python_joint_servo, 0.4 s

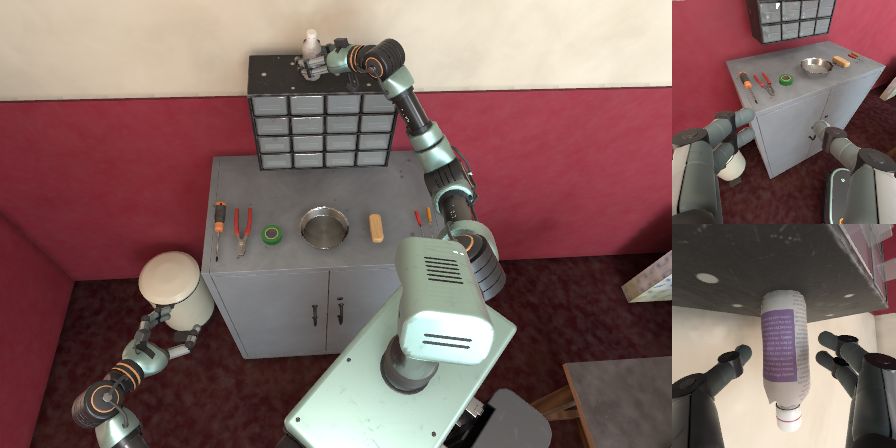R joints 43 50 90 -130 69 90, 690 -507 458, 90 0 -43, 0 100 0, 69, tips 0 -43 145, 12 43 146, -12 42 147. L joints 9 23 107 -99 80 -150, 508 138 199, 27 -86 -44, -96 -28 -5, 62, tips 0 40 146, 12 -38 146, -12 -39 146. Torso joints 835. Camera 35 195 1167, 33 -43 -84, -76 -65 3
right.servo_j([0.756, 0.876, 1.577, -2.271, 1.197, 1.578])
right.gripper.move(0.069)
right.move_thumb(0.000, -0.043, 0.145)
right.move_index(0.012, 0.043, 0.146)
right.move_middle(-0.012, 0.042, 0.147)
left.servo_j([0.152, 0.406, 1.865, -1.720, 1.404, -2.623])
left.gripper.move(0.062)
left.move_thumb(0.000, 0.040, 0.146)
left.move_index(0.012, -0.038, 0.146)
left.move_middle(-0.012, -0.039, 0.146)
torso.move(0.835)

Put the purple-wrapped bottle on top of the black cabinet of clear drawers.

right.servo_j([0.744, 0.893, 1.591, -2.259, 1.194, 1.590])
right.gripper.move(0.076)
right.move_thumb(0.000, -0.047, 0.145)
right.move_index(0.012, 0.046, 0.146)
right.move_middle(-0.012, 0.046, 0.147)
left.servo_j([0.152, 0.406, 1.866, -1.720, 1.404, -2.623])
left.move_middle(-0.012, -0.038, 0.146)
